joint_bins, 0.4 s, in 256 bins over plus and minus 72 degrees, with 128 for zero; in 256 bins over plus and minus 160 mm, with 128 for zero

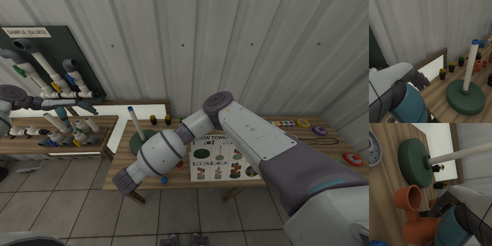R joints 84 -3 -121 109 35 -115 92, 430 109 111, 16 -64 -75, 97 25 0, 52, tips 22 21 153, 30 93 154, 5 93 154. L joints 37 70 -23 81 111 -71 -29, 614 539 282, -21 -37 -90, -87 50 0, 119, tips 22 14 152, 30 -130 154, 6 -130 154. Torso joints 548. Base. Camera 134 -3 785, 66 -2 -75, -4 -100 0

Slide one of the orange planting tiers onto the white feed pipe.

132 127 130 129 133 128 129 80 128 128 128 128 128 128 128 128 128 128 128 128 128 128 128 128 255 128 128 128 128 128 128 128 128 128 128 128 128 128
